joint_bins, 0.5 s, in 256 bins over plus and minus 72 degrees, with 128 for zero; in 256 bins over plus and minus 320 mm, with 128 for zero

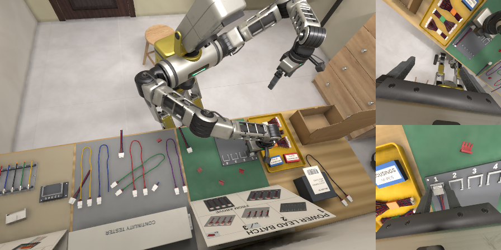R joints 101 -7 -116 56 115 -75 82, 508 54 27, 0 0 -100, -42 -91 0, 34. L joints -27 136 57 100 -47 99 -134, 367 226 305, 0 0 -100, 0 -100 0, 110. Torso joints 306. Base. Camera 544 -455 914, -33 34 -88, 61 79 8

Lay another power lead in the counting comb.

140 141 128 151 131 129 134 80 128 128 128 128 128 128 128 255 128 128 128 128
